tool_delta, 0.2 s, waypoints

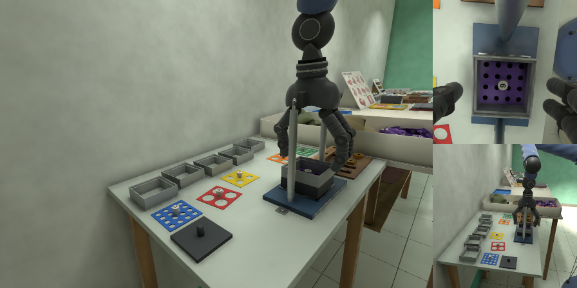R 209 186 484, 6 100 5, 68 -1 -73, 105, tips 0 -65 176, 15 62 178, -15 62 178. Camera 286, -2 29 96, 100 6 0

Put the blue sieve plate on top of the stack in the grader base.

R500500498499501500502t500500500i500501500m500501500
